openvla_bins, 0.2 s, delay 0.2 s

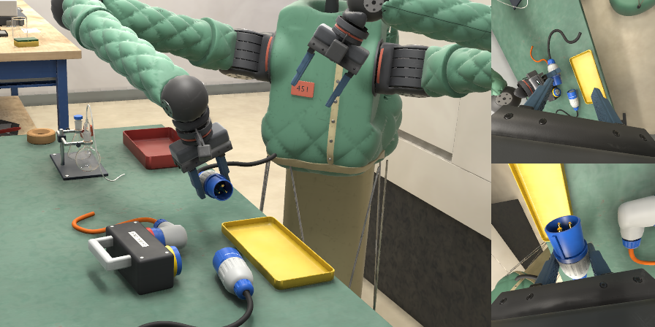R -66 45 1488, 23 80 55, -86 44 -28, 48. L 135 -146 1463, -49 81 34, 85 53 -5, 70. Camera 651, 4 -95 -32

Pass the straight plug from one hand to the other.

135 117 121 130 145 107 90 124 129 126 132 120 146 162
